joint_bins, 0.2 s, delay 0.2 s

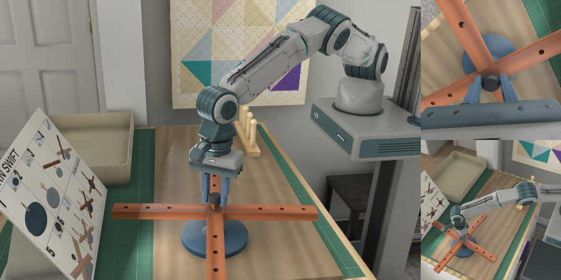R joints -47 64 -21 55 21 63 148, 603 415 921, 1 0 -100, 86 -51 0, 32. Torso joints 585. Base. Camera 734 1203 1418, -14 -91 -40, -99 14 1

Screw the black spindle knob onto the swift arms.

134 126 143 128 113 126 59 110 128 128 128 128
